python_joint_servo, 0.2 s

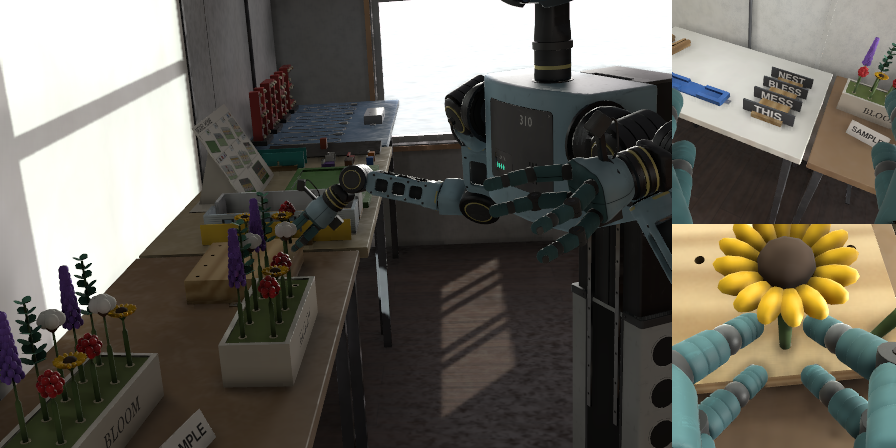R joints -24 23 54 98 45 -52 75, 335 -675 94, 64 -40 -66, -52 -85 1, 22, tips 19 -19 131, 19 19 131, -19 19 131, -19 -19 131. L joints -12 30 70 141 -98 80 -92, 375 428 437, 96 -14 -23, -11 -99 13, 112, tips 19 66 131, 19 -66 131, -19 -66 131, -19 66 131. Torso joints 770. Base. Camera 900 1300 752, -31 -90 -29, -94 35 -8
right.servo_j([-0.427, 0.405, 0.947, 1.714, 0.786, -0.903, 1.303])
right.gripper.move(0.022)
right.move_thumb(0.019, -0.019, 0.131)
right.move_index(0.019, 0.019, 0.131)
right.move_middle(-0.019, 0.019, 0.131)
right.move_ring(-0.019, -0.019, 0.131)
left.servo_j([-0.208, 0.526, 1.230, 2.470, -1.704, 1.405, -1.613])
left.gripper.move(0.112)
left.move_thumb(0.019, 0.066, 0.131)
left.move_index(0.019, -0.066, 0.131)
left.move_middle(-0.019, -0.066, 0.131)
left.move_ring(-0.019, 0.066, 0.131)
torso.move(0.770)
base.move(0.000, 0.000, 0.000)

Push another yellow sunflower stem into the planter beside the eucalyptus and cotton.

right.servo_j([-0.424, 0.408, 0.945, 1.709, 0.785, -0.902, 1.303])
right.gripper.move(0.020)
right.move_thumb(0.019, -0.017, 0.131)
right.move_index(0.019, 0.016, 0.131)
right.move_middle(-0.019, 0.016, 0.131)
right.move_ring(-0.019, -0.016, 0.131)
